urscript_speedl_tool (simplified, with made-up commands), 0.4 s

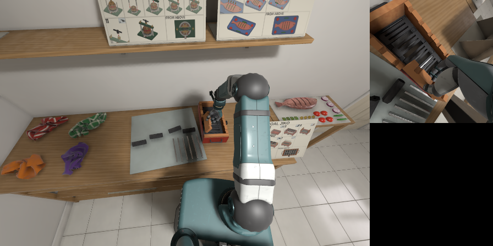R 169 765 559, -60 79 -14, 79 61 4, 14, tips 15 32 124, 21 62 125, 4 61 126. Base. Head 7 55. Camera 953, 0 82 57, 100 0 0

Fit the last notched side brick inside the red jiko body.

speedl(in_tool([0.001, 0.017, 0.028, 0.00, -0.04, -0.02]), a=5)
rq_move(255)
set_thumb([0.000, 0.000, 0.000])
set_index([0.000, 0.000, 0.000])
set_middle([0.000, 0.000, 0.000])
set_base([0.000, 0.000, 0.000])
set_head([0.00, 0.00])
